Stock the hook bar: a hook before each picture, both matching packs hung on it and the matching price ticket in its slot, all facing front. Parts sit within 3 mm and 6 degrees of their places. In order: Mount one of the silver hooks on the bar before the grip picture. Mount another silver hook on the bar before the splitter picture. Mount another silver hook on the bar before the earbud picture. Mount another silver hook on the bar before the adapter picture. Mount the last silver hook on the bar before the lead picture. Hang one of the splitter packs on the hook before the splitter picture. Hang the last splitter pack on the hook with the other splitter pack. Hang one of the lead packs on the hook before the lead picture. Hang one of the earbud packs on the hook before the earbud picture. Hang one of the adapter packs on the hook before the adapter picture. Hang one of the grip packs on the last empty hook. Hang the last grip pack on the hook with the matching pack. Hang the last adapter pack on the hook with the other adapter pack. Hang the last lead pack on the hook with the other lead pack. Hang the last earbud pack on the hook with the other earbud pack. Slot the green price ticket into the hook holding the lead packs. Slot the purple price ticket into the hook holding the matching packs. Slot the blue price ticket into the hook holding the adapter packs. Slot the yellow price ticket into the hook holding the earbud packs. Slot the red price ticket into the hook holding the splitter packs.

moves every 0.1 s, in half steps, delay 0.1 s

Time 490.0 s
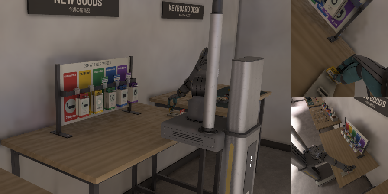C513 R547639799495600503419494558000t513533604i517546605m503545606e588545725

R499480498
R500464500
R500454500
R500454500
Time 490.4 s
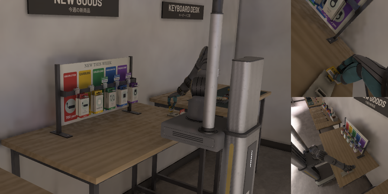C513 R547635798495600503419494558000t513533604i517546605m503545606e588543724

R498460501
R498474501
hold
hold
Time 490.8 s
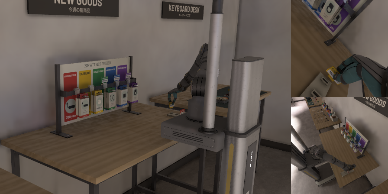C513 R547629799495600503419494558000t513533604i517546605m503545606e587539722

hold
hold
R496480495t500509497i500495499
R490460487t500508498i500496499m500496498
R473436468t500507498i500496499m500497498
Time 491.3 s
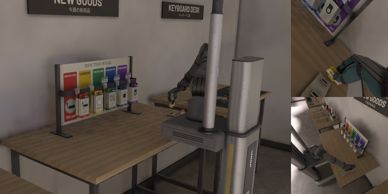C513 R547628798495600503419494558000t513533604i518546605m503545606e586539722

R452424446t500506498i500497499
R427418425499498498500
R409420411
R396424403500496497500t500505498
